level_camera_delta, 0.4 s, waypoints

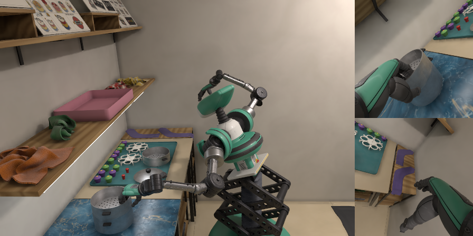R 173 581 2153, -1 100 1, -86 -1 51, 96, tips 15 -12 123, 21 106 124, 4 106 125, -13 107 122, -28 104 102. L -277 773 1167, -32 93 17, 82 36 -45, 17, tips 16 -31 124, 21 -65 125, 4 -61 125, -12 -61 122, -27 -65 109. Base. Camera 885, -2 31 95, 100 8 0

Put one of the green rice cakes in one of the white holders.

R500500500 L509442508500500500509t499504501i500497500m500494501r500494500l500495500 B500500500
